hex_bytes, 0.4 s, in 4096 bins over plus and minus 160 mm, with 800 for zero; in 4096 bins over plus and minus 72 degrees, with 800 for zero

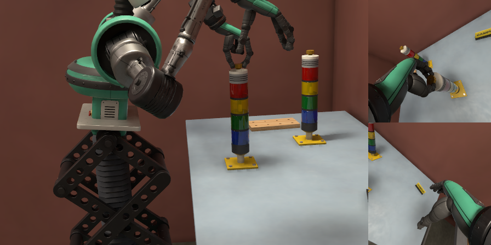R 186 154 1210, 0 100 0, 99 0 14, 96, tips 15 -12 123, 21 106 124, 4 106 125, -13 107 122, -28 104 102. L 155 245 1529, 0 100 -1, -97 -1 -24, 20, tips 16 -30 123, 24 -65 125, 6 -65 124, -10 -41 64, -21 -39 58. Base. Camera 580, -1 27 96, 100 6 0

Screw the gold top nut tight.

8008008008008008000008008008008008008008008008008008008008008008007F07F57FD7FE7FDBFEF568077C77E27F38467E48038337F28018027CF8057FF7E2800800800
